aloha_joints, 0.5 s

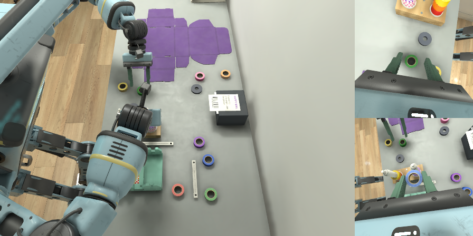R joints 137 31 -101 109 -66 49 -20, 470 9 177, 0 58 -82, 100 1 0, 41. L joints 116 74 -97 121 -71 56 -52, 421 239 59, 1 -57 -82, -100 -1 0, 58. Torso joints 350. Base. Camera 574 -431 882, 0 52 -85, 100 -1 -1
[2.017, 1.284, -1.692, 2.109, -1.231, 0.975, -0.912, 0.53, 2.391, 0.546, -1.768, 1.895, -1.160, 0.859, -0.352, 0.37, 0.350, 0.000, 0.000, 0.000]

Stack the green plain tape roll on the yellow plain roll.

[1.944, 1.255, -1.732, 2.067, -1.273, 0.900, -0.957, 0.34, 2.388, 0.432, -1.798, 1.837, -1.180, 0.803, -0.304, 0.33, 0.351, 0.000, 0.000, 0.000]
